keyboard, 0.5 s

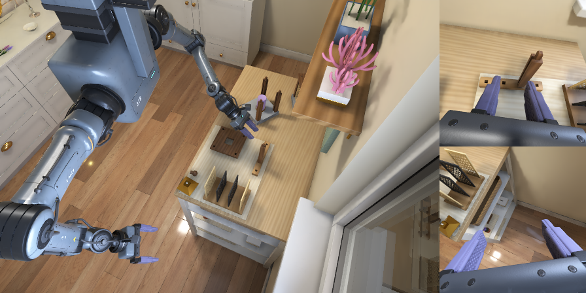R -253 982 215, 62 77 10, 15 1 -99, 94. L 147 1061 755, 67 64 -37, -48 0 -87, 42. Base. Camera 2045, -1 84 54, 100 2 0

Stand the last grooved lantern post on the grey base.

L> d10 s53 q5
